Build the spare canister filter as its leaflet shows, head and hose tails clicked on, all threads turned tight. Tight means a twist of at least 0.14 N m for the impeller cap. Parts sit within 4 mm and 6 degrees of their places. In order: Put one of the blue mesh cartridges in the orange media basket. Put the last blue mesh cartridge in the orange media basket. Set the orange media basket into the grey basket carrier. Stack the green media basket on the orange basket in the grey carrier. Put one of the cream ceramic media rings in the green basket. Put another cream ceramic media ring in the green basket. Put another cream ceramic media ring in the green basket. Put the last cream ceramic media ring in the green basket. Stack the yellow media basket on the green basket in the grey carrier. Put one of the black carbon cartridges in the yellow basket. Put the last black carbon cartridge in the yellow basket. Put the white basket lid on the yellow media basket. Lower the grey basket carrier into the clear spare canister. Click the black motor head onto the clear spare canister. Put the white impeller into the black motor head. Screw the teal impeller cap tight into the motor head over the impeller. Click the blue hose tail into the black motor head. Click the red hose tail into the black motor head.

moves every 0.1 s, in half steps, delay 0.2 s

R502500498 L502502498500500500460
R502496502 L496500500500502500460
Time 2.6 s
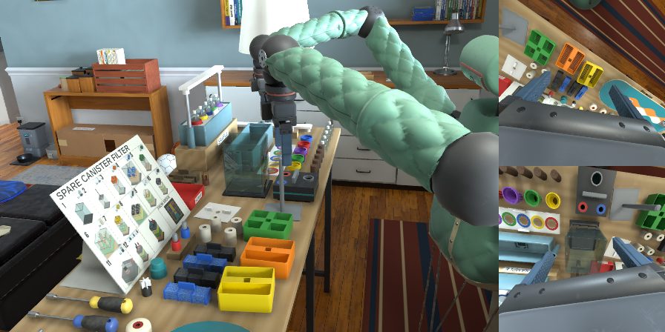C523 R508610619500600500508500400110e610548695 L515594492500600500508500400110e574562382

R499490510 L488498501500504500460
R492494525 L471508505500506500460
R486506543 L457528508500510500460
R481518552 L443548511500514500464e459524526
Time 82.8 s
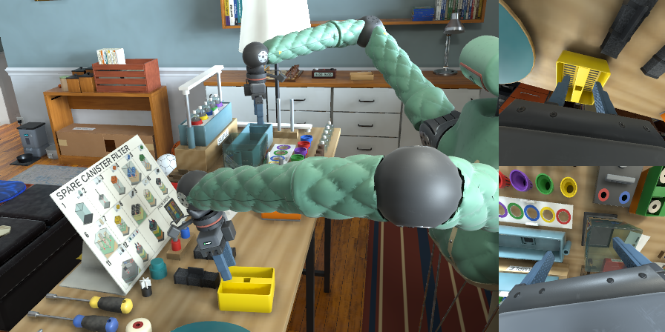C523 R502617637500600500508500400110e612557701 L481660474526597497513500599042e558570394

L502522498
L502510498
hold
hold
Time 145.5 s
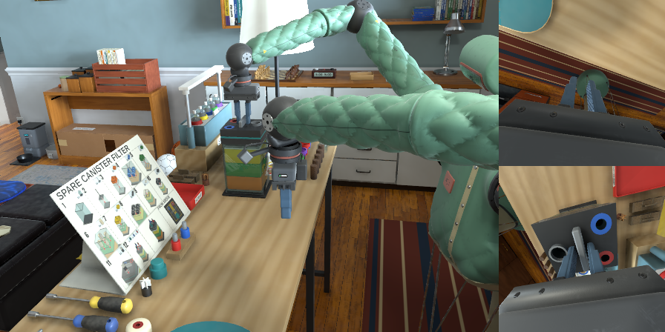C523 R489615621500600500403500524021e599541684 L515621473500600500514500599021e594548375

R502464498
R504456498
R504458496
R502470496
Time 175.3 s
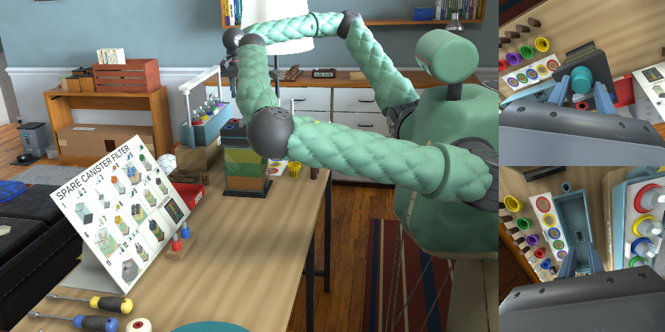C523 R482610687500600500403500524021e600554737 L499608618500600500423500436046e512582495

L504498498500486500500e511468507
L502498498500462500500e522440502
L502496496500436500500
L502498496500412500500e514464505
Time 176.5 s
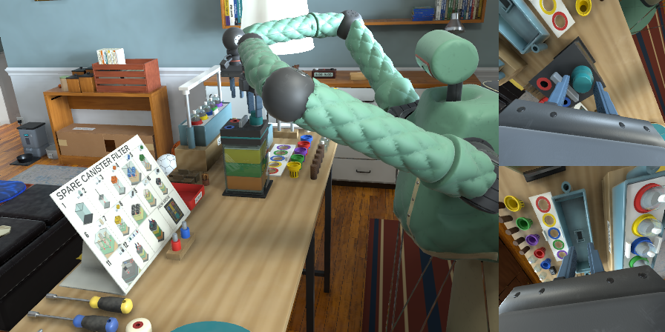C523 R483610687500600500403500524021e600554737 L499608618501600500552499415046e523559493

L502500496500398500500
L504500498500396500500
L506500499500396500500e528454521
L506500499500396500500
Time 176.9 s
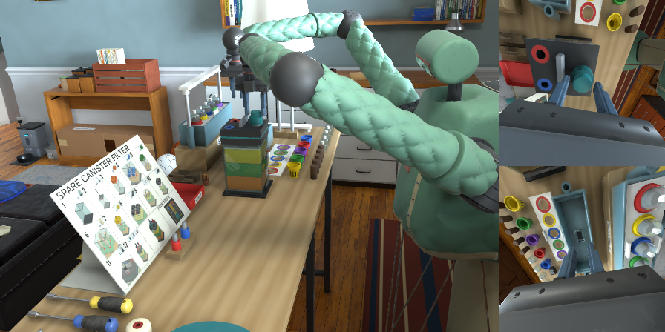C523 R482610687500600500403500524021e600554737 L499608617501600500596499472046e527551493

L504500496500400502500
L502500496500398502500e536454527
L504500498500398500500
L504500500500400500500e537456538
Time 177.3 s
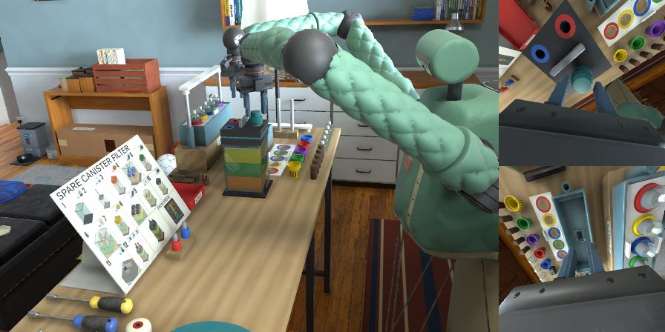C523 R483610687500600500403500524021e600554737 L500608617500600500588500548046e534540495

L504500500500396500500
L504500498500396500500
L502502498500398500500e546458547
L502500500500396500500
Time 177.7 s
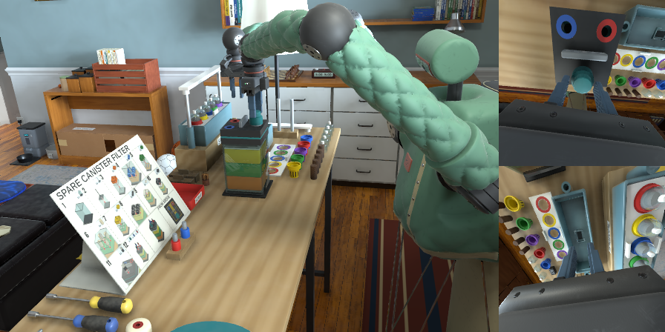C523 R483610687500600500403500524021e600554737 L500608618501600500529500596046e545528501

L502498500500406502500
L502500498500424502500
L502500496500450500500
L502502496500478500500
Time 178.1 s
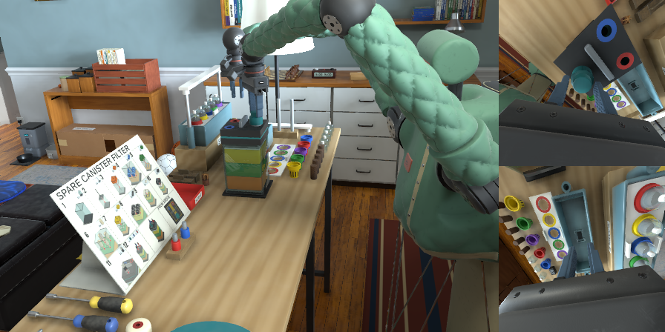C523 R483610687500600500403500524021e600554737 L500608618500600500455500589046e556518509

hold
L502500498
hold
hold
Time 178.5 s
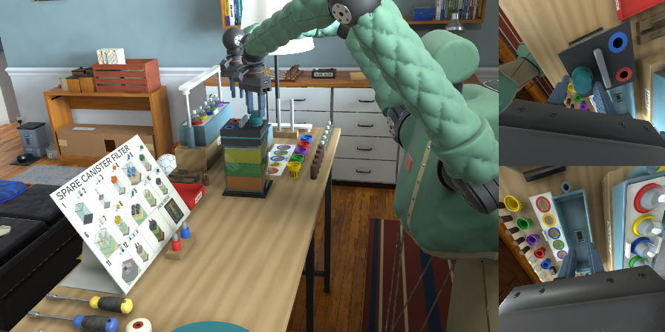C523 R483610687500600500403500524021e600554736 L500608618500600500436500576046e560515511

hold
L504500498
L504500498
hold
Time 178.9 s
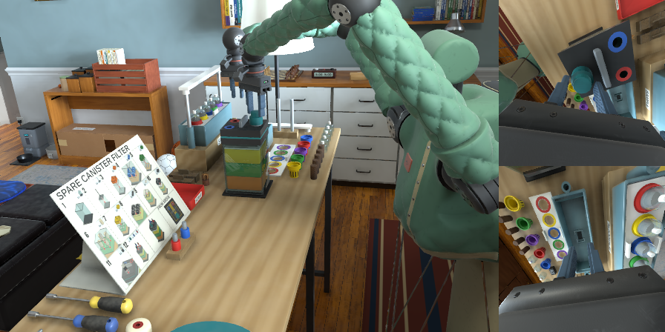C523 R483610687500600500403500524021e600554737 L500608618500600500436500577046e560515512

hold
L502500498500500500477
hold
hold
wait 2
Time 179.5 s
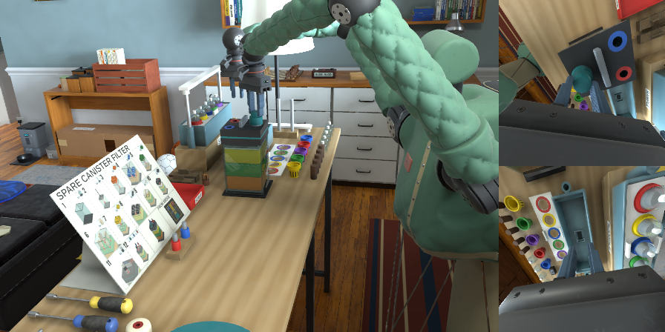C523 R483610687500600500403500524021e600554737 L500608618500600500436500577032e560515512

L504504498
L504506496500510500500
L504506496500536500500
L504506496500562500500
L504506496500586498500e440548476
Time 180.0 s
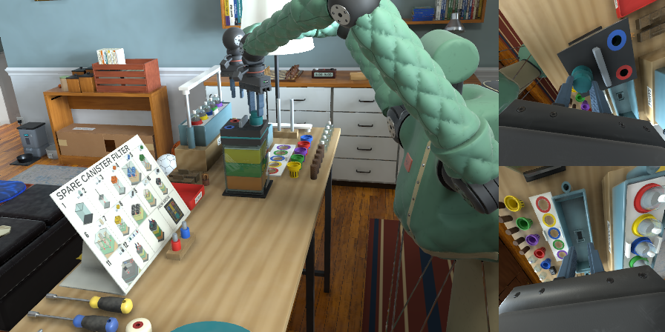C523 R483610687500600500403500524021e600554737 L500608618500600500441500581032e560515511

L502506496500602498500
L502506496500606500500
L502506496502606498500e436566478
L502506496500608498500
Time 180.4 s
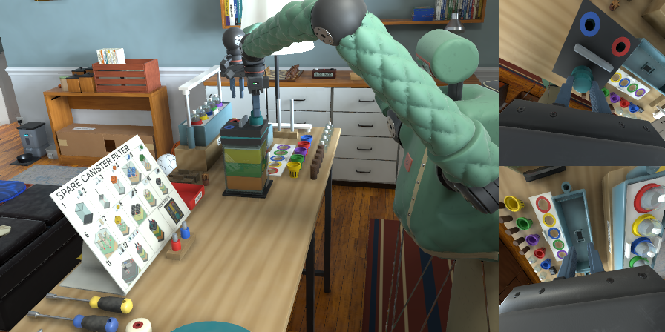C523 R483610687500600500403500524021e600553737 L500608618500600500504500600032e550523504

L502506496500610500500
L502506498502606500500e443566489
L502506498502608500500
L502504498502608500500
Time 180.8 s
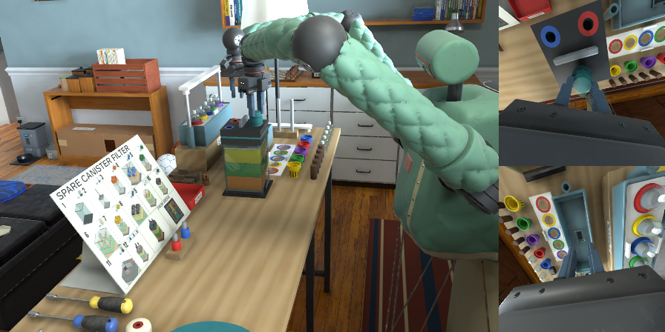C523 R483610687500600500403500524021e600554737 L500608618500600500575500566032e538535497

L502504498500610498500e454566500
L502504498500610498500
L502504500502606498500e459562504
L502504500502608498500
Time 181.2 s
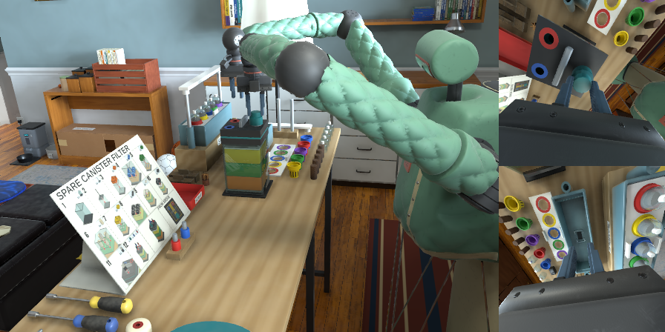C523 R482610687500600500403500524021e600554737 L500608617500600499600500491032e529547494

L502504500502610498500
L502504500500608498500e467560511
L504504500500610498500
L504504500500608498500e473554513
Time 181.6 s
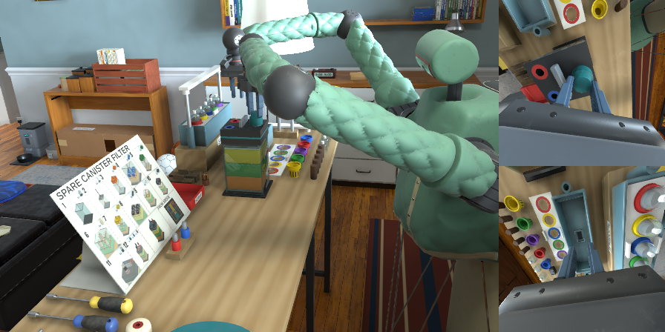C523 R483610687500600500403500524021e600554737 L499608618500600500562500422032e522559493

L504504500500610498500
L504502500500608500500
L504502498500600498500e480546516
L504502498500580498500
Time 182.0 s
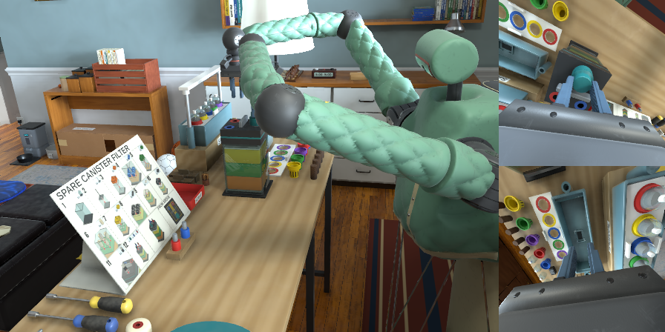C523 R483610687500600500403500524021e600554737 L499608618500600500486500401032e517569493

L504502498500552500500
L504502498500526500500
hold
hold
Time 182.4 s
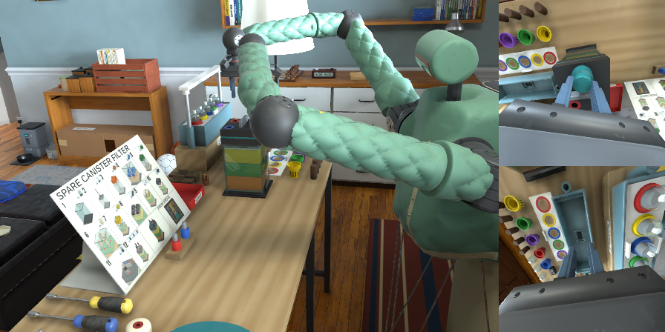C523 R483610687500600500403500524021e600554737 L499608618500600500439500421032e514576494

L504502498500500500514
hold
hold
hold
hold
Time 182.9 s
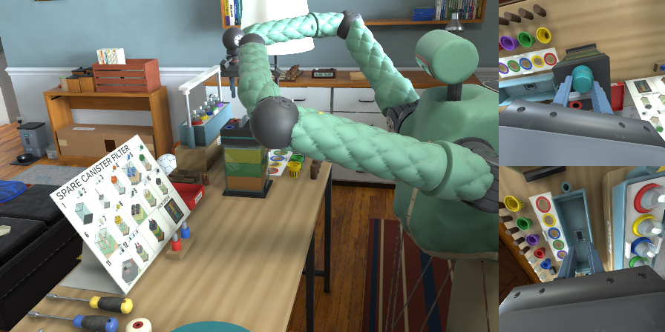C523 R483610687500600500403500524021e600554737 L499608618500600500438500422045e514576494

hold
L502498496500498500500
L502498496500480500500
L502500496500454500500
L502500496500426500500e509476507
L502500496500408500500
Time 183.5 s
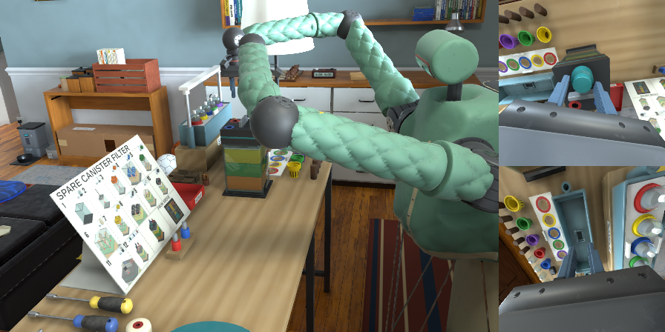C523 R483610687500600500403500524021e600554737 L499608618500600500443500418046e514576494

L502500496500400500500e516462505
L502502496500398500500
L504498496500396502500
L504500496500398502500e519462510
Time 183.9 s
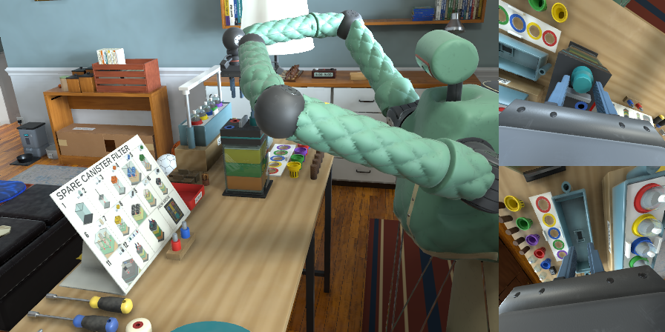C523 R483610687500600500403500524021e600554737 L499608618501600500503500400046e518568493

L502500496500396500500
L502500496502396500500e521458512
L504500496502398500500
L504500496500398500500
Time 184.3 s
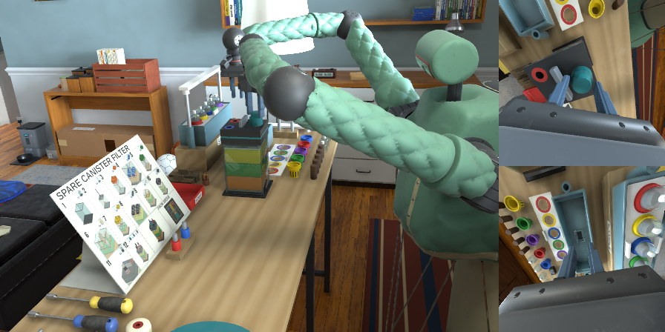C523 R483610687500600500403500524021e600554737 L499608618501600499573499432046e522559493

L504500498500398500500e528456521
L504500498500400500500
L506500499500400500500
L504500498500396500500e534452527
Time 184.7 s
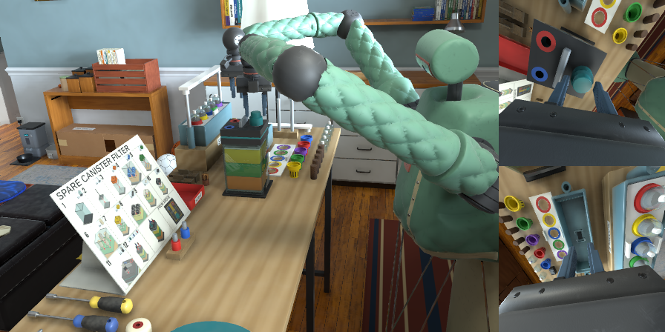C523 R483610687500600500403500524021e600554737 L500608618501600500600499503046e529548494

L504500498500398500500
L504500498500398502500
L504500498498398500500
L502500498500398500500e540456542
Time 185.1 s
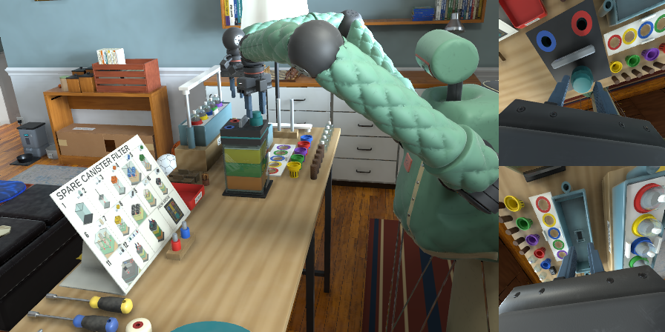C523 R483610687500600500403500524021e600554737 L500608618501600500569499572046e538536497

L502500500500400500500
L504500500500398500500
L502500498500396500500e547460553
L502500498500400500500
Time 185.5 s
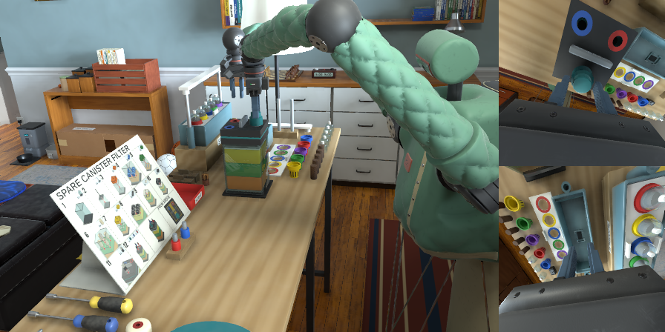C523 R483610687500600500403500524021e600554737 L500608618501600500499500600046e548525503

L502500498498414500500
L502500498498438500500
L500500498500464502500
L500500496
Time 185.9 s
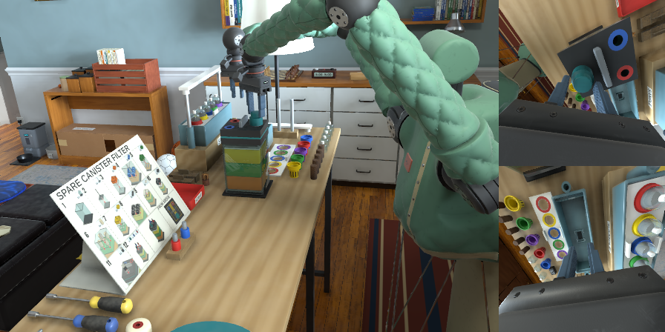C523 R483610687500600500403500524021e600554737 L500608618501600500433500574046e560516512

L502500496500498500500
hold
L504500498500500500477
hold
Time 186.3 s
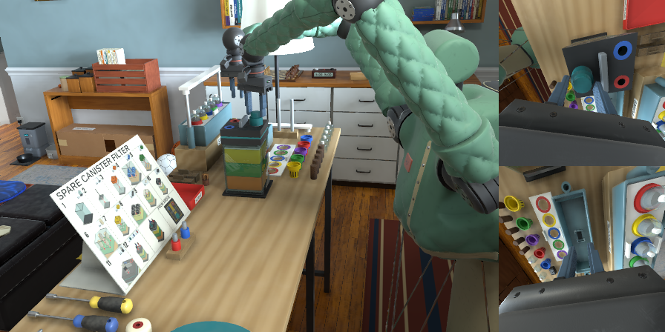C523 R483610687500600500403500524021e600554736 L500608618500600500421500562046e563514514

hold
hold
hold
hold
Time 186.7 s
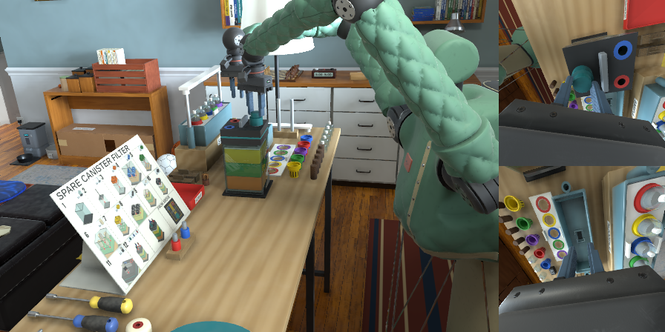C523 R483610688500600500403500524021e600554737 L500608618500600500421500562032e563514514

hold
L502504498
L504506498500502500500
L504506496500522500500
L504506496500548500500
L504506496502574500500
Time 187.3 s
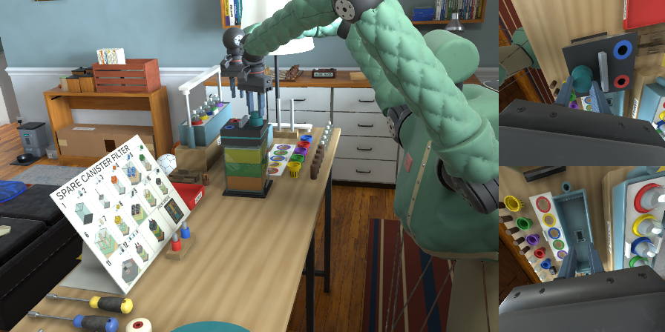C523 R483610687500600500403500524021e600554736 L500608618500600500423500564031e562514514

L504506496502594500500e435550470
L504506496502602500500
L502506496502606498500
L502506496502604498500e434564476
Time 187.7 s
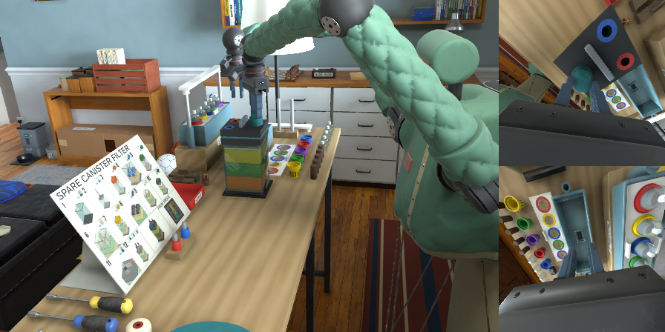C523 R483610687500600500403500524021e600554736 L500608618500600499472500596031e554520507

L502506496502606498500
L502506496502606500500
L502506496502606498500e443568487
L502506498500604498500
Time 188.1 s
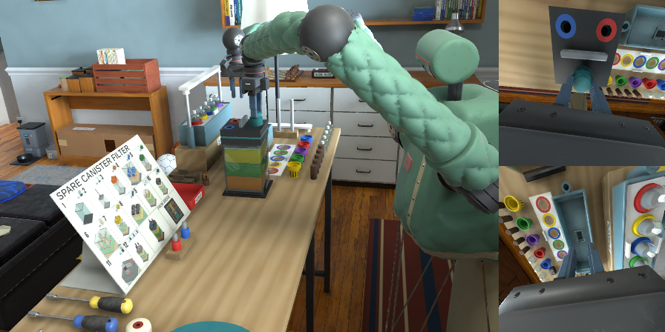C523 R483610687500600500403500524021e600554737 L500608618500600499548501588031e542531500

L502506498502608500500
L502506498502606498500e450566495
L502504498500604498500
L502504498500604498500
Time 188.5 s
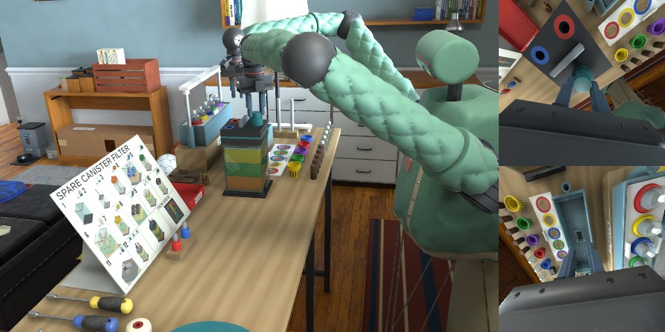C523 R483610687500600500403500524021e600554737 L500608617500600500596500527031e533543495

L502504500502606498500e459564504
L502504500502604498500
L502504500502606498500
L502504500500606498500e469558511
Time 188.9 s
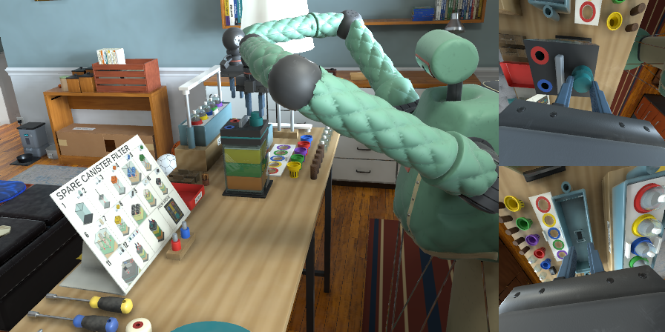C523 R483610687500600500403500524021e600554737 L499608618500600500588500452031e525554493

L504504500500604498500
L504504500500604498500
L504504500500606498500e474552516
L504504498500588498500
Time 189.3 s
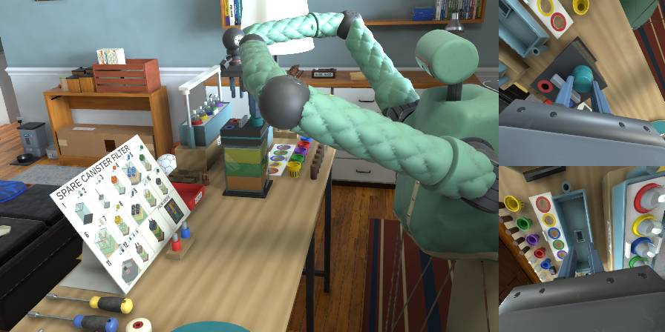C523 R483610687500600500403500524021e600554737 L499608618499600500528500404031e519564493

L504502498500566498500
L504502498500558500500
L504502498500556500500
L504504498500558500500
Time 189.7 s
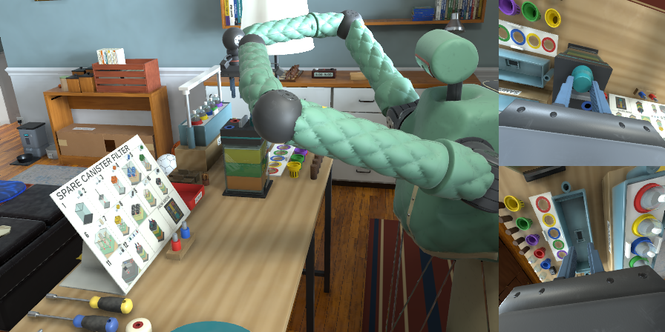C523 R483610687500600500403500524021e600554737 L499608618500600500470500404032e516572494

L502504498500558500500
L502504498500540500500e493518513
hold
hold
